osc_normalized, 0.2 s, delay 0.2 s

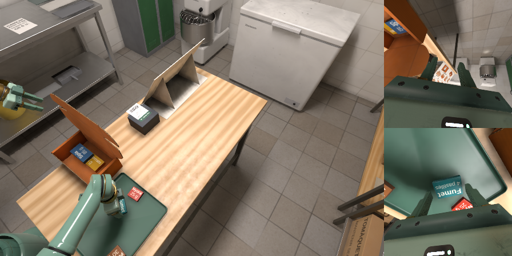R 619 -330 40, -1 1 -100, 40 91 0, 80. L 625 228 206, 58 -23 -78, 36 93 0, 50. Base. Camera 657 -716 911, 42 41 -81, 71 -71 0

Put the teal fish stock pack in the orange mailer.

[0.002, 0.000, -0.045, 0.000, 0.000, 0.000, -0.46, 0.000, 0.000, 0.000, 0.000, 0.000, 0.000, 0.10, 0.000, 0.000, 0.000]
